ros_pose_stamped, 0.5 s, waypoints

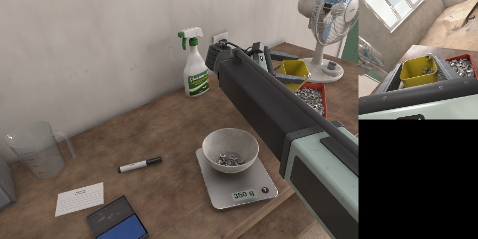R 166 -798 1050, -91 -27 -30, -14 91 -39, 74. Camera 340 -5 1462, 21 -77 -60, -98 -19 -11
pose: {position: {x: 0.1659, y: -0.7980, z: 1.0505}, orientation: {x: -0.053, y: -0.806, z: 0.207, w: 0.552}}
gripper: {position: 0.0741}

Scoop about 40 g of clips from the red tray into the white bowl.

pose: {position: {x: 0.2340, y: -0.7242, z: 1.0765}, orientation: {x: -0.050, y: -0.774, z: 0.314, w: 0.547}}
gripper: {position: 0.0553}
